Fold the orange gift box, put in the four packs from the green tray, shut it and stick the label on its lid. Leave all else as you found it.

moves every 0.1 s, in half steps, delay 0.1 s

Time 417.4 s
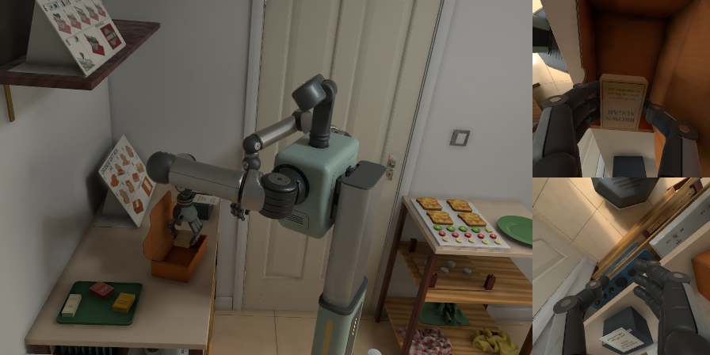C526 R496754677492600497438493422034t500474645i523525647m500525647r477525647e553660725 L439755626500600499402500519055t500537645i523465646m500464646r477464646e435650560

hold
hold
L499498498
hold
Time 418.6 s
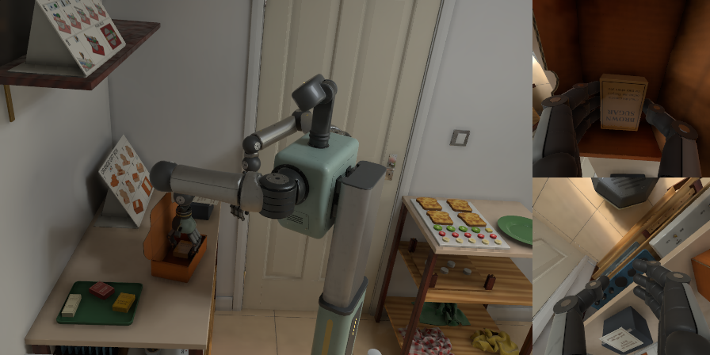C526 R496754677492600497438493422034t500474645i523525647m500525647r477525647e553660725 L438772629500600499402500519055t500537645i523465646m500464646r477464646e437661566

L502520496
hold
hold
Lt500493500i500503500m500503500r500504500
Lt500498500i500501500m500501500r500501500
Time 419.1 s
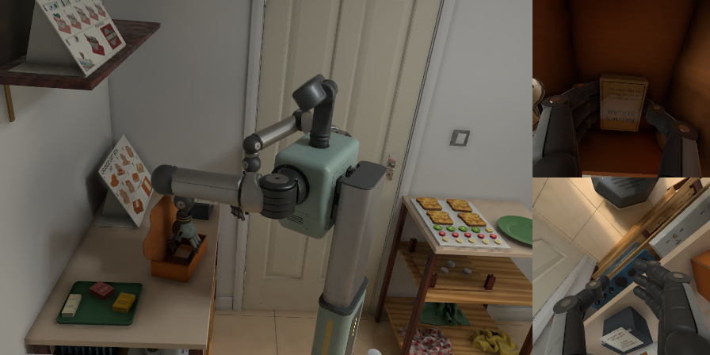C526 R497754677492600497438493422034t500474645i523525647m500525647r477525647e553660725 L438774628500600499402500519057t500538645i523464646m500464646r477464646e437663566

Lt500501500i500499500m500499500r500499500
hold
Lt500501500i500499500m500499500r500499500
Lt500501500i500499500m500499500r500499500
Lt500503500i500497500m500497500r500497500
Lt500505500i500495500m500495500r500495500
Lt500506500r500496500
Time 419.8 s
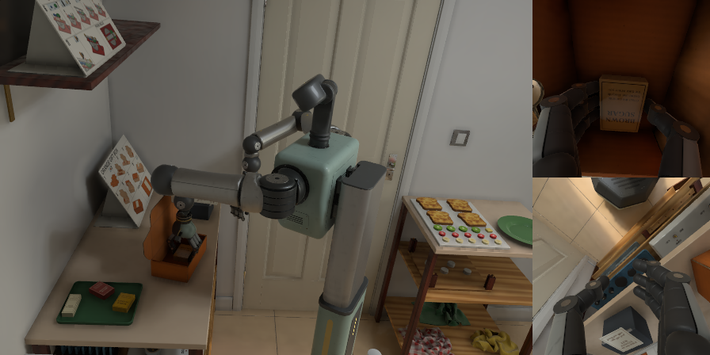C526 R496754677492600497438493422034t500474645i523525647m500525647r477525647e553660725 L438775628500600499402500519062t500541645i523461646m500461646r477461646e437663566

hold
L502492499t500504500
L500462497
L501424494e493452488
